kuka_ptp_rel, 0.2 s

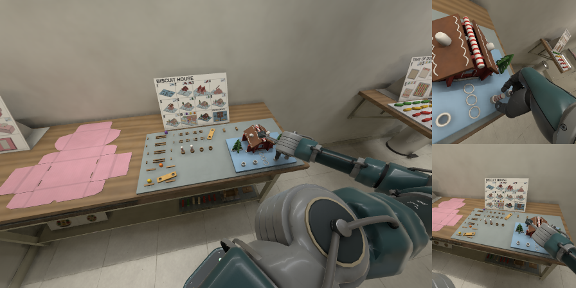R joints 103 129 -125 124 27 -71 91, 210 -566 73, 0 -5 -100, 22 -98 5, 14, tips 16 27 125, 16 67 126, 7 44 69, -10 42 62, -22 40 55. Torso joints 712. Base. Head -43 49. Camera 107 -59 631, 48 -45 -75, -68 -73 0

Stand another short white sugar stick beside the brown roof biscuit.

GRIP(14.5)
SET_middle({middle_x 0.0, middle_y -0.2, middle_z 1.3})
SET_ring({ring_x 0.1, ring_y -0.2, ring_z 1.1})
SET_little({little_x -0.3, little_y 0.2, little_z 1.6})
